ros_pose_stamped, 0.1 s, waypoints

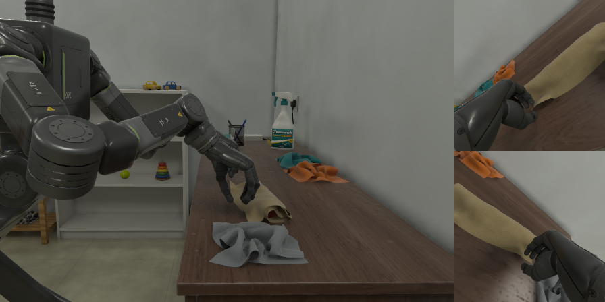R 492 -156 850, 7 1 -100, 100 5 7, 16, tips 15 31 124, 21 62 125, 4 63 125, -13 63 122, -27 65 109. L 476 84 845, 6 1 -100, -100 -3 -6, 15, tips 15 -32 125, 21 -62 125, 4 -62 125, -12 -62 122, -27 -64 110. Base. Camera 429 -964 1108, 5 98 -18, 100 -4 1
right_pose: {position: {x: 0.4921, y: -0.1558, z: 0.8497}, orientation: {x: 0.690, y: 0.723, z: 0.028, w: 0.024}}
right_gripper: {position: 0.0162}
right_thumb: {thumb_x: 0.0151, thumb_y: 0.0310, thumb_z: 0.1242}
right_index: {index_x: 0.0214, index_y: 0.0619, index_z: 0.1252}
right_middle: {middle_x: 0.0036, middle_y: 0.0626, middle_z: 0.1249}
right_ring: {ring_x: -0.0128, ring_y: 0.0630, ring_z: 0.1217}
right_little: {little_x: -0.0274, little_y: 0.0647, little_z: 0.1094}
left_pose: {position: {x: 0.4763, y: 0.0836, z: 0.8454}, orientation: {x: -0.718, y: 0.695, z: -0.021, w: 0.024}}
left_gripper: {position: 0.0154}
left_thumb: {thumb_x: 0.0151, thumb_y: -0.0315, thumb_z: 0.1245}
left_index: {index_x: 0.0208, index_y: -0.0619, index_z: 0.1254}
left_middle: {middle_x: 0.0042, middle_y: -0.0619, middle_z: 0.1251}
left_ring: {ring_x: -0.0124, ring_y: -0.0624, ring_z: 0.1218}
left_little: {little_x: -0.0272, little_y: -0.0644, little_z: 0.1096}
base: {forward: 0.0000, left: 0.0000, turn_left: 0.000}

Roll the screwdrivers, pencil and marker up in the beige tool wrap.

right_pose: {position: {x: 0.5071, y: -0.1565, z: 0.8697}, orientation: {x: 0.691, y: 0.722, z: 0.024, w: 0.023}}
right_gripper: {position: 0.0164}
right_thumb: {thumb_x: 0.0151, thumb_y: 0.0311, thumb_z: 0.1242}
right_middle: {middle_x: 0.0036, middle_y: 0.0627, middle_z: 0.1250}
right_ring: {ring_x: -0.0128, ring_y: 0.0631, ring_z: 0.1217}
right_little: {little_x: -0.0271, little_y: 0.0644, little_z: 0.1095}
left_pose: {position: {x: 0.4913, y: 0.0829, z: 0.8654}, orientation: {x: -0.717, y: 0.696, z: -0.019, w: 0.020}}
left_gripper: {position: 0.0160}
left_thumb: {thumb_x: 0.0151, thumb_y: -0.0317, thumb_z: 0.1245}
left_index: {index_x: 0.0207, index_y: -0.0623, index_z: 0.1253}
left_middle: {middle_x: 0.0042, middle_y: -0.0619, middle_z: 0.1252}
left_ring: {ring_x: -0.0126, ring_y: -0.0619, ring_z: 0.1218}
left_little: {little_x: -0.0271, little_y: -0.0645, little_z: 0.1096}
base: {forward: 0.0002, left: 0.0003, turn_left: 0.000}
